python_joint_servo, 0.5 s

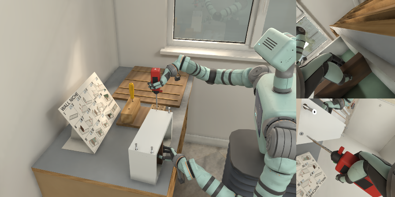R joints 59 47 -25 109 79 -60 -51, 597 -95 339, 93 14 -35, -16 99 -3, 12, tips 15 21 106, 18 51 100, 4 41 90. L joints 9 15 -17 111 55 -34 -105, 517 94 78, 98 -3 -17, 3 100 0, 11, tips 11 -28 104, 19 -52 105, 4 -52 105. Torso joints 242. Base. Camera 331 929 912, 22 -82 -52, -97 -25 -2
right.servo_j([1.038, 0.822, -0.431, 1.898, 1.382, -1.051, -0.891])
right.gripper.move(0.012)
right.move_thumb(0.015, 0.021, 0.106)
right.move_index(0.018, 0.051, 0.100)
right.move_middle(0.004, 0.041, 0.090)
left.servo_j([0.151, 0.257, -0.297, 1.944, 0.951, -0.590, -1.837])
left.gripper.move(0.011)
left.move_thumb(0.011, -0.028, 0.104)
left.move_index(0.019, -0.052, 0.105)
left.move_middle(0.004, -0.052, 0.105)
torso.move(0.242)
base.move(0.000, 0.000, 0.000)

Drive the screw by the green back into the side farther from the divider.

right.servo_j([1.070, 0.886, -0.436, 2.177, 1.221, -1.308, -0.381])
right.gripper.move(0.000)
right.move_thumb(0.018, 0.057, 0.093)
right.move_index(0.017, 0.032, 0.091)
right.move_middle(0.005, 0.027, 0.077)
left.servo_j([0.150, 0.257, -0.300, 1.932, 0.951, -0.580, -1.845])
left.gripper.move(0.000)
left.move_thumb(0.019, -0.070, 0.076)
left.move_index(0.016, -0.029, 0.093)
left.move_middle(0.004, -0.031, 0.092)
